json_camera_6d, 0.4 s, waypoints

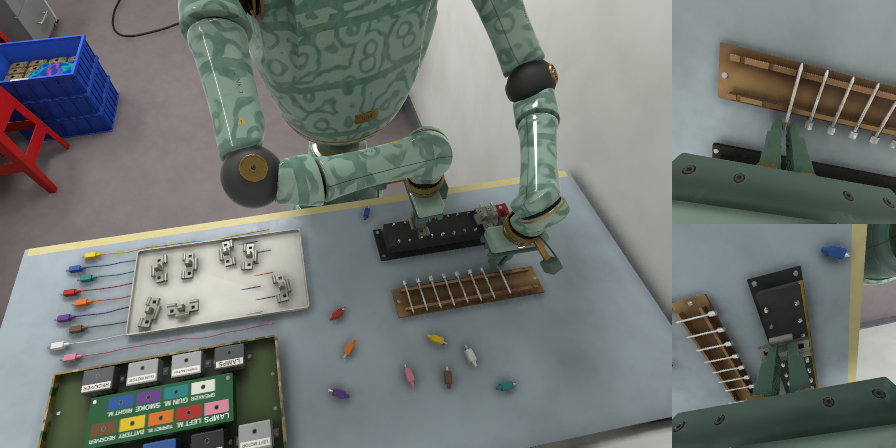R 180 -12 795, 13 52 84, -17 -83 53, 11. L 356 82 816, 1 54 84, -98 15 -9, 8. Base. Camera 769, 0 -54 -84
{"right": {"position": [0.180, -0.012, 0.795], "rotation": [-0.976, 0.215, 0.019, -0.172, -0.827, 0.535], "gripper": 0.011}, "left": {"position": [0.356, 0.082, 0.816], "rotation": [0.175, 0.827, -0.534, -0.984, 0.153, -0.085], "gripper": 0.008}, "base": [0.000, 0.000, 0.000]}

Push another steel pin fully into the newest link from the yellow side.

{"right": {"position": [0.207, -0.017, 0.799], "rotation": [-0.976, 0.216, 0.019, -0.172, -0.827, 0.535], "gripper": 0.000}, "left": {"position": [0.413, 0.038, 0.794], "rotation": [0.175, 0.828, -0.532, -0.984, 0.153, -0.086], "gripper": 0.000}, "base": [0.000, 0.000, 0.000]}
